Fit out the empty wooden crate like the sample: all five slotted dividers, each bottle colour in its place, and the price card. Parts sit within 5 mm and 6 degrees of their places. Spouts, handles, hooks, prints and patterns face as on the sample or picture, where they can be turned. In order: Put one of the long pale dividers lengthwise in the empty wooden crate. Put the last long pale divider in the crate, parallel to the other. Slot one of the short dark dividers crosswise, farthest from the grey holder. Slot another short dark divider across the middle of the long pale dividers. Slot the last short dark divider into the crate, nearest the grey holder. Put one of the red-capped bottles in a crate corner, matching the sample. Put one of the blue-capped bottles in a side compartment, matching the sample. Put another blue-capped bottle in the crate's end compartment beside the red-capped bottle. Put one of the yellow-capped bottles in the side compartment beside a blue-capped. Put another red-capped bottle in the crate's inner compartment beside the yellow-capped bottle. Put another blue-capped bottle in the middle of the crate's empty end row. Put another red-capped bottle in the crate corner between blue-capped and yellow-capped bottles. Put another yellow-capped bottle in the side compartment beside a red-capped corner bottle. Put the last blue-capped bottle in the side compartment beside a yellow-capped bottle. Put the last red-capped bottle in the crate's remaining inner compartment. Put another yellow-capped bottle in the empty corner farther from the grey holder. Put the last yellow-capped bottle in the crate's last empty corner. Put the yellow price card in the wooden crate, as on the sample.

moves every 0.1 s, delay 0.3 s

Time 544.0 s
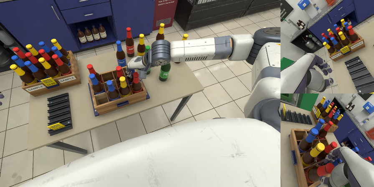C561 R495632347501600500414501550037t515521624i524572625m506574625r490541562l479540556e597566325 L368607303500600500551500414013t515467625i524439626m507439626r490460566l479461559e363554200 E480561

R509460509500501500500r500500502l500500502
R521469521500504500500r500500502
R533485533500507500500e519486488
R539496540500508500500r500499501l501500501e520489486
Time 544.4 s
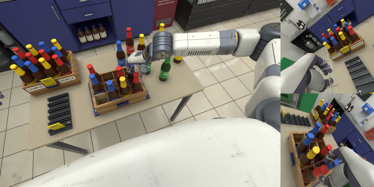C561 R496622348501600501414501550040t514519624i524575625m506575625r490541564l478540558e598563325 L368607303500600500551500414013t515467625i524439626m507439626r490460566l479461559e363554199 E480561

R540501541500508500500r500499501e517492487
R540502541500508500500
R539502540500507500500
R539501541500507500500
